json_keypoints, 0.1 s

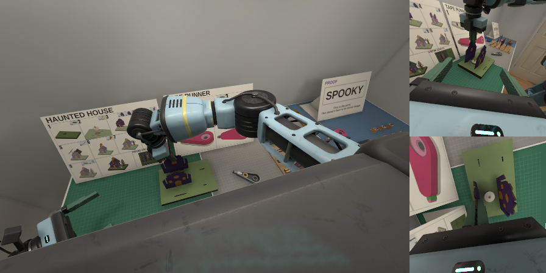R 433 12 125, -1 -27 -96, -100 1 1, 3. L 286 238 161, 45 -88 -14, -89 -46 -1, 109. Base. Camera 97 -22 624, 62 -18 -76, -28 -96 0
{"right": {"points": [434.2, 44.2, 240.5, 444.5, 12.3, 124.7, 422.0, 12.4, 124.8]}, "left": {"points": [231.9, 343.7, 177.1, 228.6, 208.5, 159.9, 343.8, 267.5, 161.2]}, "base": [0.0, 0.0, 0.000]}

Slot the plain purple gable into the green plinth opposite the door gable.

{"right": {"points": [434.2, 44.1, 235.7, 443.3, 12.3, 119.9, 423.3, 12.4, 120.1]}}
